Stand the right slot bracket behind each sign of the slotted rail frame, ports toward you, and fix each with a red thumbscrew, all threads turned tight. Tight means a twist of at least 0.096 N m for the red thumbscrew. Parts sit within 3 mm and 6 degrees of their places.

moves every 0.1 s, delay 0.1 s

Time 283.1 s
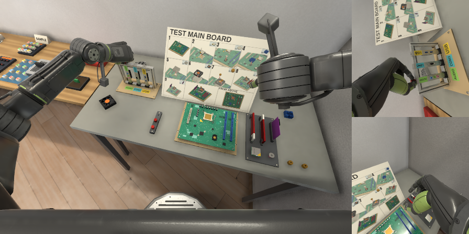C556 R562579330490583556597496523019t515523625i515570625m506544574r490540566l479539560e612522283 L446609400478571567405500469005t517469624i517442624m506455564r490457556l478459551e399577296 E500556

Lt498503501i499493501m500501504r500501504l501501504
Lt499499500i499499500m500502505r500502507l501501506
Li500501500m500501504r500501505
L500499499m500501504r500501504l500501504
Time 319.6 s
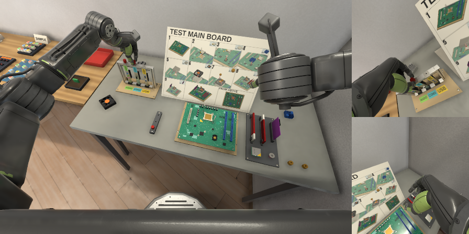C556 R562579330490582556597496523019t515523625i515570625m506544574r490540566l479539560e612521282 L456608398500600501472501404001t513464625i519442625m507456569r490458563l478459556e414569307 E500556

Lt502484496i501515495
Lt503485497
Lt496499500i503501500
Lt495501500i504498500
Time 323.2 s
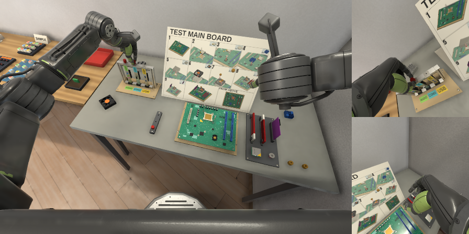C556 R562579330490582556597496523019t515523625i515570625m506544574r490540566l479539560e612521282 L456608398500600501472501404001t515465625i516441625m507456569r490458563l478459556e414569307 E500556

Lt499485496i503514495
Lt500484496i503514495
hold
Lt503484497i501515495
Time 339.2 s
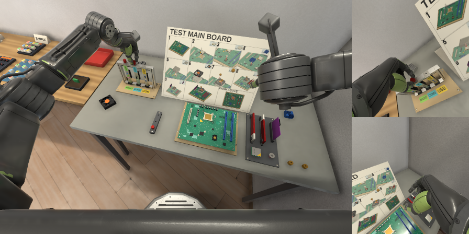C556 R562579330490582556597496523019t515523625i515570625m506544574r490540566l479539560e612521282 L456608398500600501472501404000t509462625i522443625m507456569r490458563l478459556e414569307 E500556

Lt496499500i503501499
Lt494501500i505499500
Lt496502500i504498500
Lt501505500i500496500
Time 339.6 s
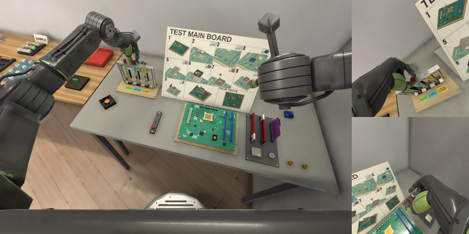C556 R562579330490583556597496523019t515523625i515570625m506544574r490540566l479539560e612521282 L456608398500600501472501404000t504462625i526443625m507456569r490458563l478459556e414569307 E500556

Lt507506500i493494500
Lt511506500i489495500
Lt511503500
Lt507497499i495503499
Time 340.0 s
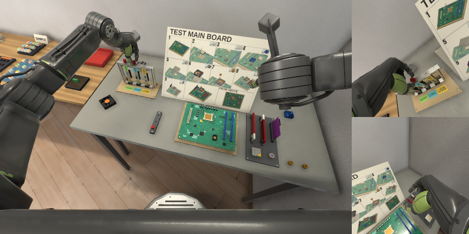C556 R562579330490582556597496523019t515523625i515570625m506544574r490540566l479539560e612521282 L456608398500600501472501404007t514469625i517437625m507456569r490458563l478459556e414569307 E500556

Lt503489497i499510497
Lt501485496i502515496
Lt497486497i502515496
hold
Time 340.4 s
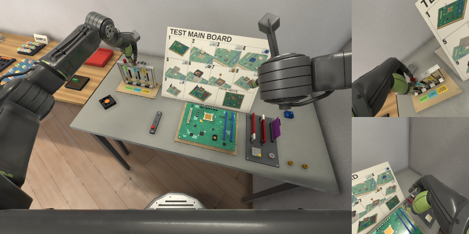C556 R562579330490582556597496523019t515523625i515570625m506544574r490540566l479539560e612521282 L456608398500600501472501404002t516465624i516441625m507456569r490458563l478459556e414569307 E500556

Li502514495
Lt499486496i504514495
Lt499485496
Lt500484496
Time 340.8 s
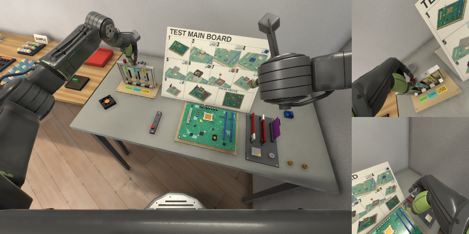C556 R562579330490582556597496523019t515523625i515570625m506544574r490540566l479539560e612521282 L456608398500600501472501404001t513464625i518442625m507456569r490458563l478459556e414569307 E500556

Li502514495
Lt502484496i501515495
hold
Lt497498500i502502500
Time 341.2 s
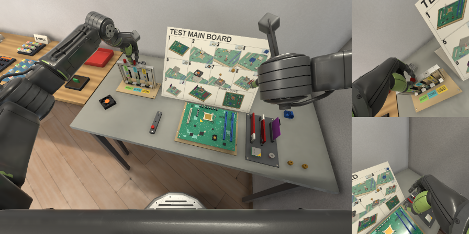C556 R562579330490582556597496523019t515523625i515570625m506544574r490540566l479539560e612521282 L456608398500600501472501404000t508462625i523444625m507456569r490458563l478459556e414569307 E500556

Lt496500500i504499500
Lt495501500i504498500
Lt498503499i501497499
Lt504506500i495495500
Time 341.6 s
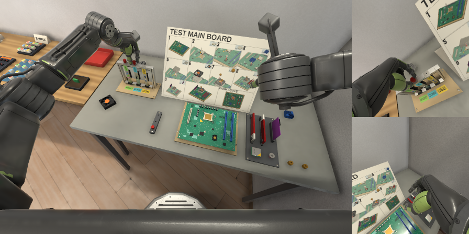C556 R562579330490583556597496523019t515523625i515570625m506544574r490540566l479539560e612521282 L456608398500600501472501404000t504463625i527442625m507456569r490458563l478459556e414569307 E500556

Lt510507500i490494500
Lt512505500i489496500
Lt509500499i494501499
Lt504492498i498508498
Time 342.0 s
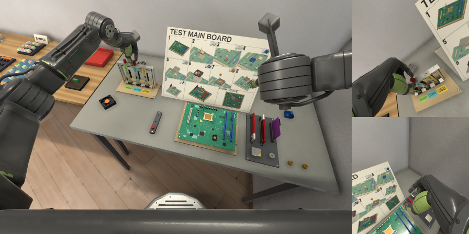C556 R562579330490582556597496523019t515523625i515570625m506544574r490540566l479539560e612521282 L456608398500600501472501404007t514469625i517437625m507456569r490458563l478459556e414569307 E500556

Lt502486497i502514497
Lt501485497i502515497
Lt497487497i502514496
Lt497487496i502514495
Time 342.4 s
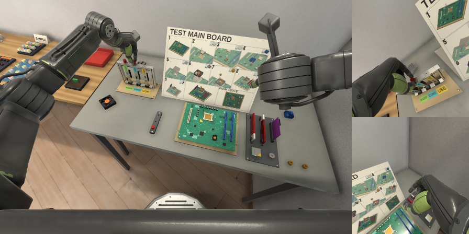C556 R562579330490582556597496523019t515523625i515570625m506544574r490540566l479539560e612521282 L456608398500600501472501404002t517465625i516441625m507456569r490458563l478459556e414569307 E500556

Lt497486496i503514495
Li504514495
Lt500485496
Lt501484496i503514495
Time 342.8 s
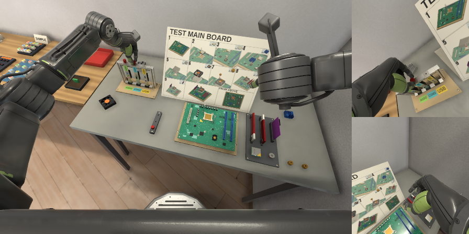C556 R562579330490582556597496523019t515523625i515570625m506544574r490540566l479539560e612521282 L456608398500600501472501404000t512464625i519442625m507456569r490458563l478459556e414569307 E500556

Li502514495
Lt502484497i500515495
hold
Lt496500500i503500500
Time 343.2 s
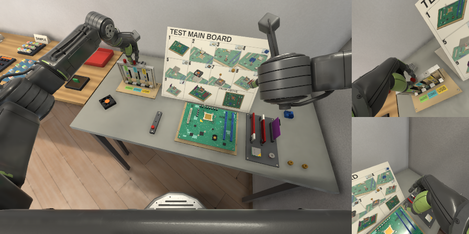C556 R562579330490582556597496523019t515523625i515570625m506544574r490540566l479539560e612521282 L456608398500600501472501404000t508462625i523444626m507456569r490458563l478459556e414569307 E500556

Lt495502499i505498499
hold
Lt502505500i499495500
Lt508506500i492494500
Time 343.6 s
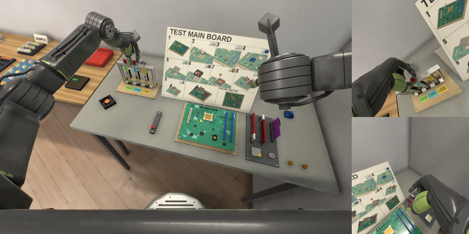C556 R562579330490583556597496523019t515523625i515570625m506544574r490540566l479539560e612521282 L456608398500600501472501404000t504464624i527442625m507456569r490458563l478459556e414569307 E500556

Lt512506500i488495500
Lt510502500i491499500
Lt506496499i496505499
Lt502488498i500512498
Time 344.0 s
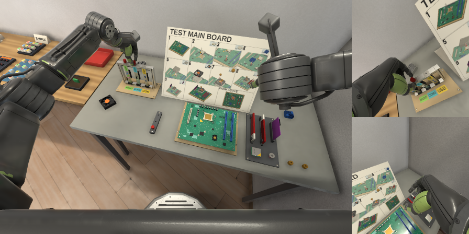C556 R562579330490582556597496523019t515523625i515570625m506544574r490540566l479539560e612521282 L456608398500600501472501404007t516469625i516437625m507456569r490458563l478459556e414569307 E500556

Lt501485496i502515496
Lt497487497i502514496
Lt497487496
Lt497486496i503514495
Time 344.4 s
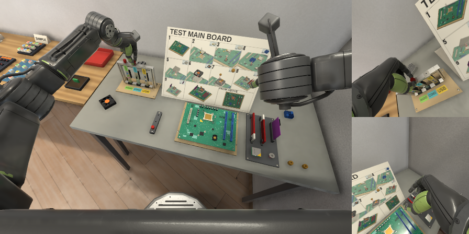C556 R562579330490582556597496523019t515523625i515570625m506544574r490540566l479539560e612521282 L456608398500600501472501404002t515465625i516441625m507456569r490458563l478459556e414569307 E500556

hold
Lt500485496i504514495
Lt500484496
Li503514495
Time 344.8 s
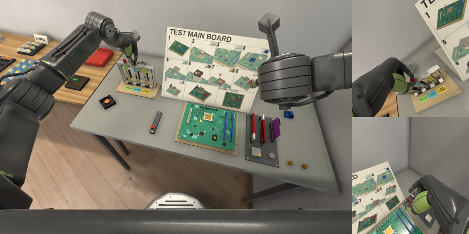C556 R562579330490582556597496523019t515523625i515570625m506544574r490540566l479539560e612521282 L456608398500600501472501404000t512464625i519442625m507456569r490458563l478459556e414569307 E500556

Li501515495
Lt503485497
Lt497499500i502502500
Lt495501500i504499500
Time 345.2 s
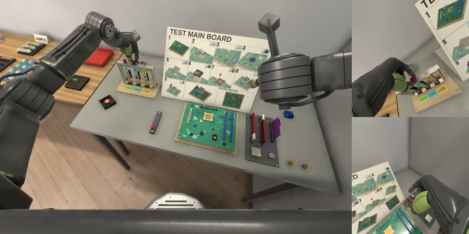C556 R562579330490582556597496523019t515523625i515570625m506544574r490540566l479539560e612521282 L456608398500600501472501404000t507462625i524444625m507456569r490458563l478459556e414569307 E500556

Lt495502500i504498500
Lt500504500i501496500
Lt506506500i495494500
Lt511506500i490494500
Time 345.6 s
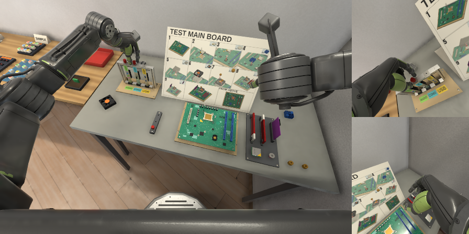C556 R562579330490583556597496523019t515523625i515570625m506544574r490540566l479539560e612521282 L456608398500600501472501404002t506465625i526440625m507456569r490458563l478459556e414569307 E500556

Lt511504500i489496500
Lt508498499i494502499
Lt504491498i499510498
Lt501485496i502515496
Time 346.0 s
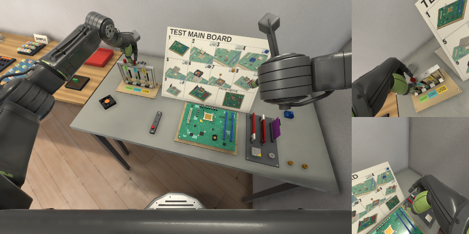C556 R562579330490582556597496523019t515523625i515570625m506544574r490540566l479539560e612521282 L456608398500600501472501404006t517467624i516438625m507456569r490458563l478459556e414569307 E500556

Lt497486497i502515496
hold
Lt497487496
Lt499486496i503514495
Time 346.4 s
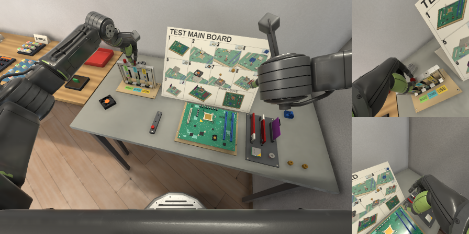C556 R562579330490582556597496523019t515523625i515570625m506544574r490540566l479539560e612521282 L456608398500600501472501404001t514465625i516441625m507456569r490458563l478459556e414569307 E500556

Lt499485496
Li504514495
Lt501484496i503514495
Li502515495
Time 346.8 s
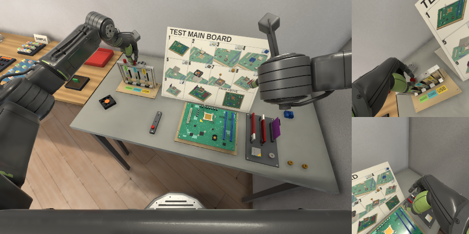C556 R562579330490582556597496523019t515523625i515570625m506544574r490540566l479539560e612521282 L456608398500600501472501404000t510463625i522443625m507456569r490458563l478459556e414569307 E500556

Lt503485497
Lt497498500i502502500
Lt496500500i503500500
Lt495501499i504498499
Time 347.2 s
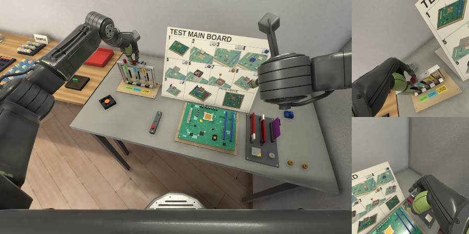C556 R562579330490582556597496523019t515523625i515570625m506544574r490540566l479539560e612521282 L456608398500600501472501404000t507462625i525444626m507456569r490458563l478459556e414569307 E500556

Lt498503499i502497499
Lt503506500i497494500
Lt509507500i491494500
Lt512505500i489496500
